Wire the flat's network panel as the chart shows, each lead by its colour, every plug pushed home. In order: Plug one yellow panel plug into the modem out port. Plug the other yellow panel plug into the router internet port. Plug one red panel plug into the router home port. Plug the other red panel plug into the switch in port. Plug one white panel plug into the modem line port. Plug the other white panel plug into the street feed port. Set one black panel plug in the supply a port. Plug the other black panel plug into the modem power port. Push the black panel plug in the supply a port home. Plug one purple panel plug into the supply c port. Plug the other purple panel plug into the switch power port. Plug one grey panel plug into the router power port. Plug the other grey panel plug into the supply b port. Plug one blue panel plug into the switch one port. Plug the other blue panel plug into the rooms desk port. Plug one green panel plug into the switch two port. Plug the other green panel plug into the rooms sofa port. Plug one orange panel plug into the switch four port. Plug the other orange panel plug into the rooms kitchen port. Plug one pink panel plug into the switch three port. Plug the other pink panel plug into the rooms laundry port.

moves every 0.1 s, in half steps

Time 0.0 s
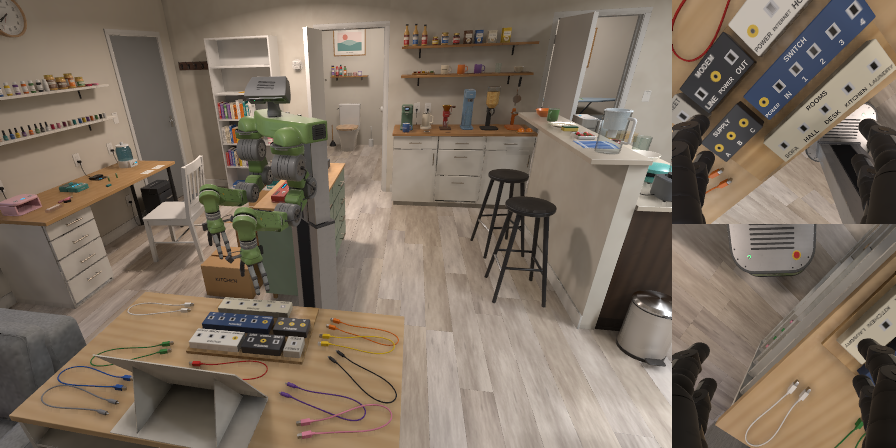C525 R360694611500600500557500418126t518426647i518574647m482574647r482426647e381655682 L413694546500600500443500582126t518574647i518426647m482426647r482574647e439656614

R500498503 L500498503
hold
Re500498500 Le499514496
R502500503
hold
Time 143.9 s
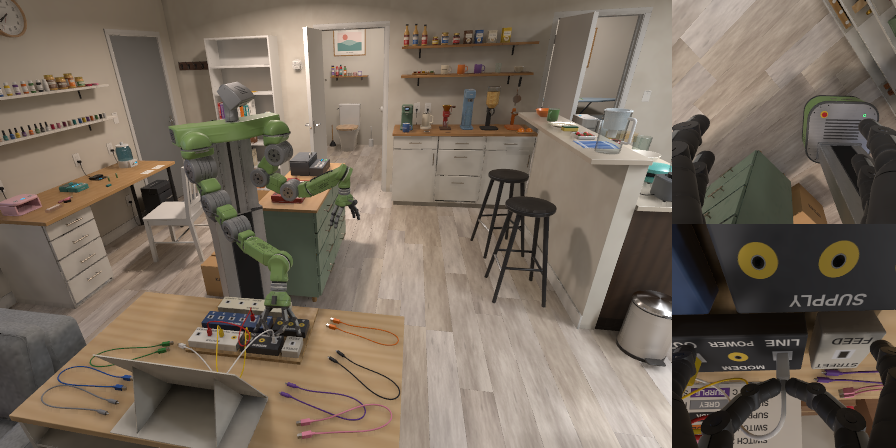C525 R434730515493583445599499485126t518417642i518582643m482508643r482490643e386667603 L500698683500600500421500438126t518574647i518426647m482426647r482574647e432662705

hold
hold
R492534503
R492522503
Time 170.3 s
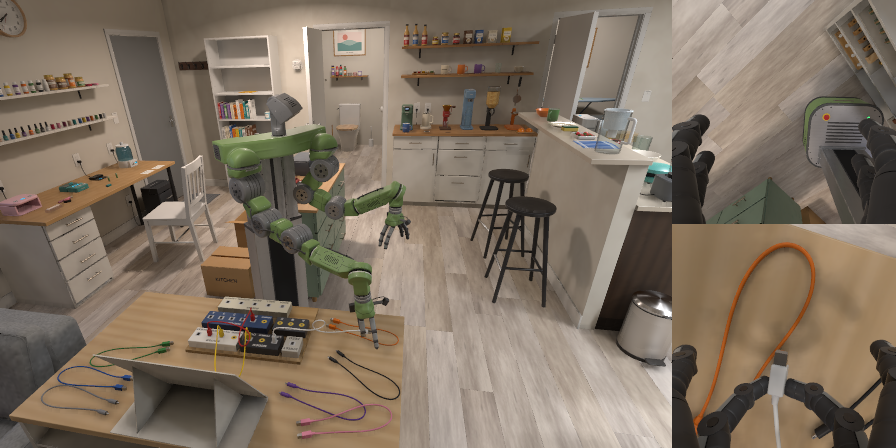C525 R517737521510600501511500401126t518417642i518582643m482506642r482481647e452662569 L558710648500600500421500438126t518574647i518426647m482426647r482574647e490674670

R496542501e502544499 L497542500e502546499
R496538501e502542499 L497538500e502540499
R497526502e502536499 L497528502e504532499
R498512501e502520499 Le504518499
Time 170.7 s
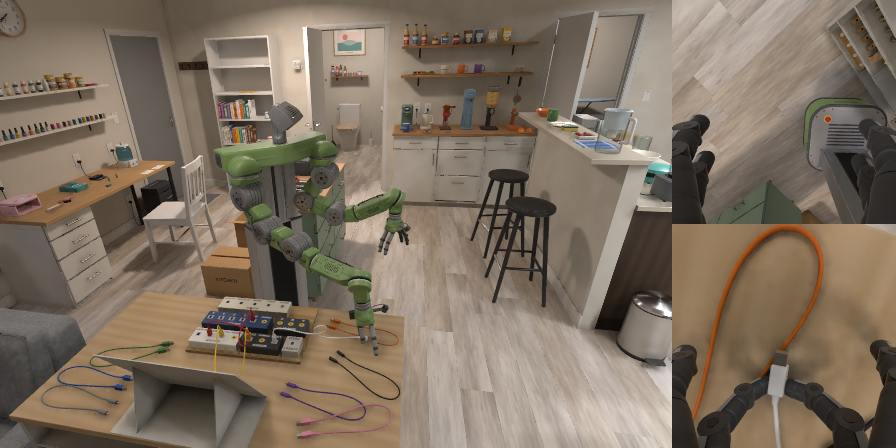C525 R517744521510600501511500401126t518417642i518582643m482506642r482481647e452671569 L558718648500600500421500438126t518574647i518426647m482426647r482574647e490682670

L498502501
hold
hold
hold
Rt500506503m500492496r500509496
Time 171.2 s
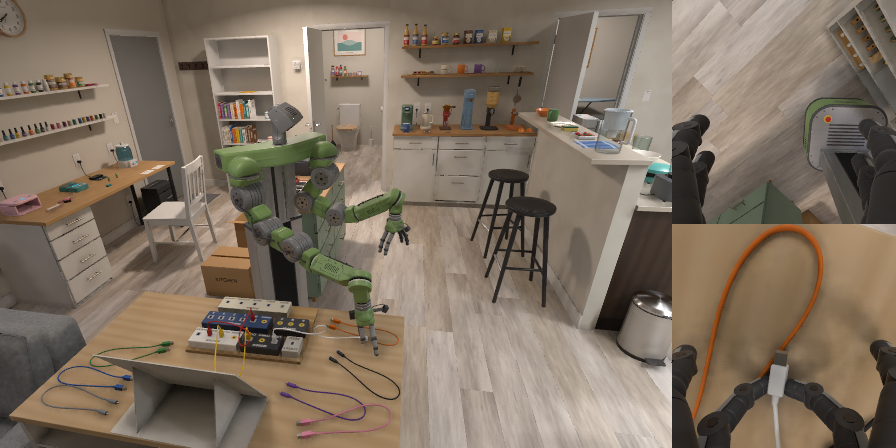C525 R517744521509600501511500401126t518417642i518582643m482506642r482481647e452672569 L558718647500600500421500438126t518574647i518426647m482426647r482574647e490683670

Rt500499500m500517502r500482500
Rt500498499m500515500r500482499
Rm500515499r500481499
Rm500519500r500482498
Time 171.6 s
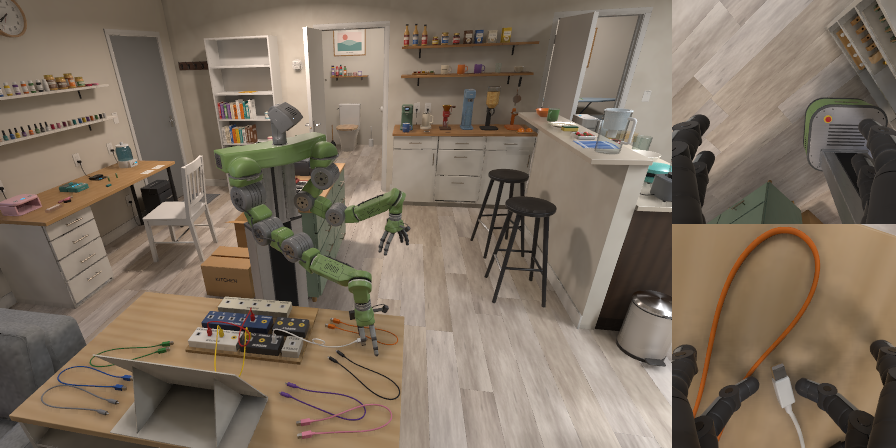C525 R517744521509600501511500401126t518416643i518582643m482519642r482465647e452672569 L558718647500600500421500438126t518574647i518426647m482426647r482574647e490683670

Rm500512502r500493500
Rm500507503r500506501
Rt500501500m500500503r500512501
Rr500511500
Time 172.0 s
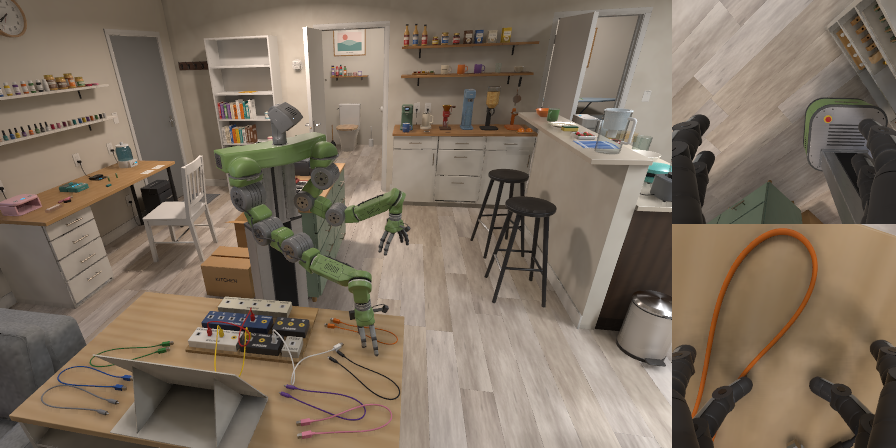C525 R517744521510600501511500401126t518417642i518582643m482531645r482464647e452672569 L558718647500600500421500438126t518574647i518426647m482426647r482574647e490683670

Rr500515499
Rr500510499
Rr500502500
Rr500496500
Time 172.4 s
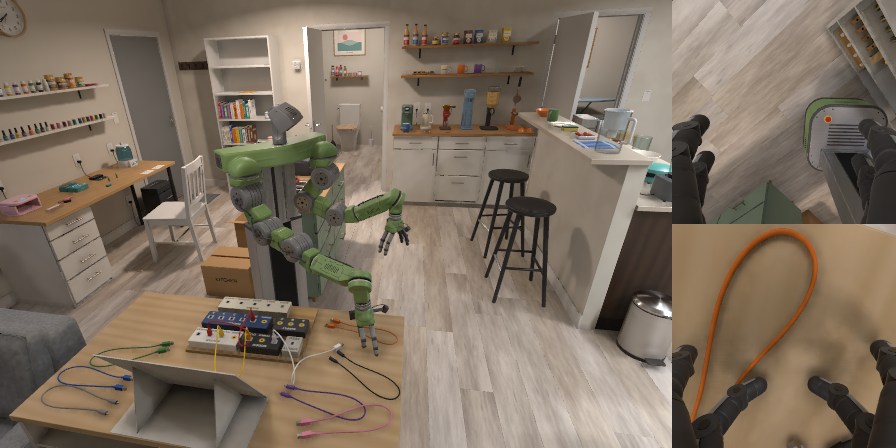C525 R517744521509600501511500401126t518417642i518582643m482530646r482476646e452672569 L558718647500600500421500438126t518574647i518426647m482426647r482574647e490683670

R494486502501500494500
R492472503502500486500m500500501
R485466503503502473500
R477466502505502459500r500499500
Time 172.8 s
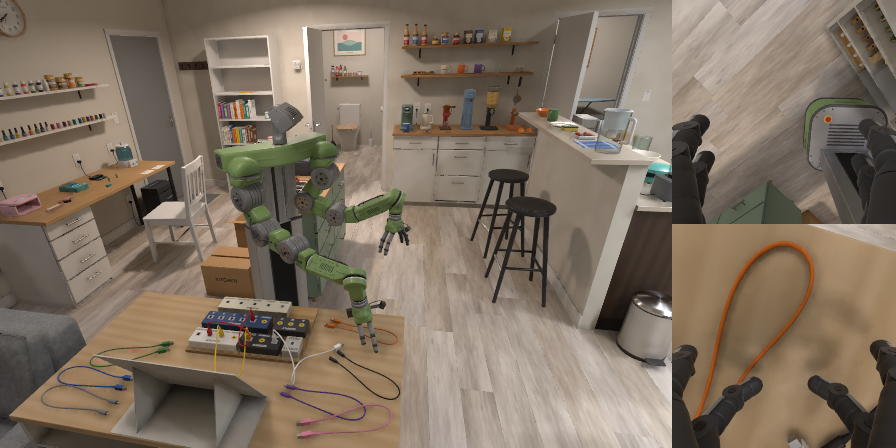C525 R516740521519598502511500401126t518417642i518582643m482530647r482471646e447675571 L558718647500600500421500438126t518574647i518426647m482426647r482574647e490683670

R464466504508502445500
R455464503508502435500
R448466500507502431500
R449466494507500431500
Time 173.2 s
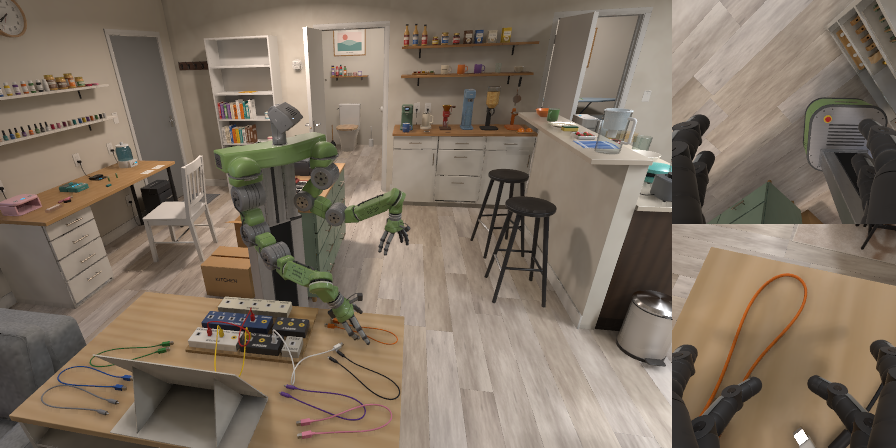C525 R509732521557582506510500400126t518418642i518582643m482530647r482471646e426687579 L558717647500600500421500438126t518574647i518426647m482426647r482574647e490683670

R455468493505498435500
R463474490504498440500
R473486490504498450500
R479498491505498462500
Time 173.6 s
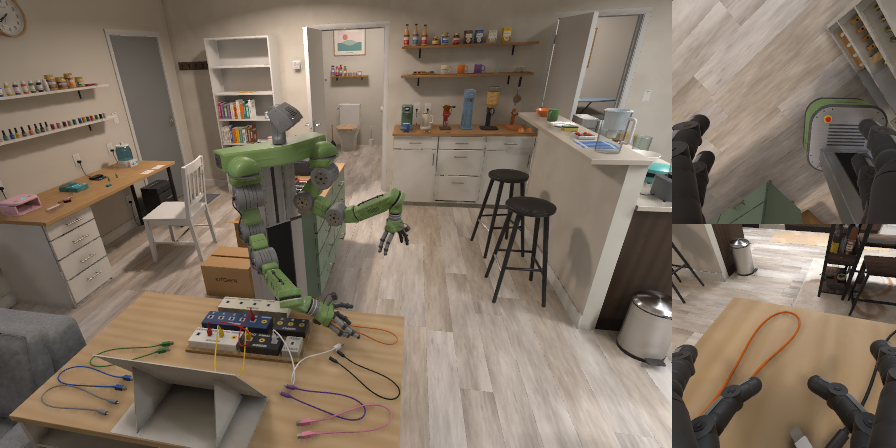C525 R502726520585552509511500401126t518418642i518582643m482530647r482471646e415695583 L558718647500600500421500438126t518574647i518426647m482426647r482574647e490683670

R488508494504498475500
R492514496501498484500
R494512499
hold
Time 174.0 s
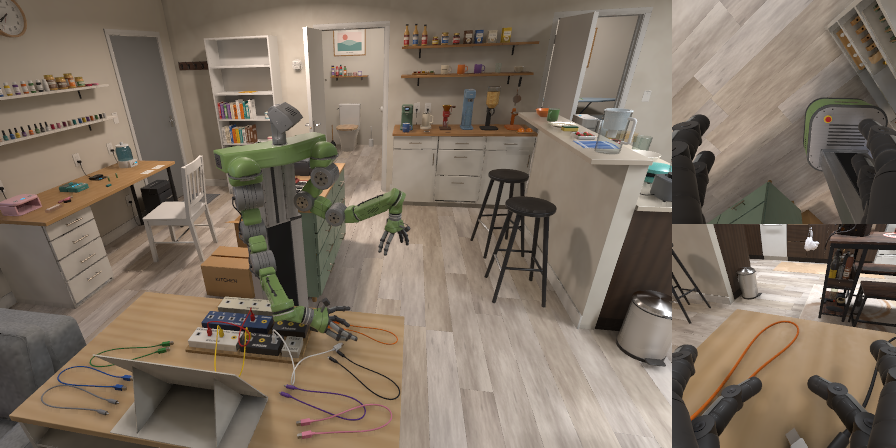C525 R501728518591541511512500401126t518418642i518582643m482530647r482471646e413697582 L558718647500600500421500438126t518574647i518426647m482426647r482574647e490683670

hold
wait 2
R501500502
R503500500
hold
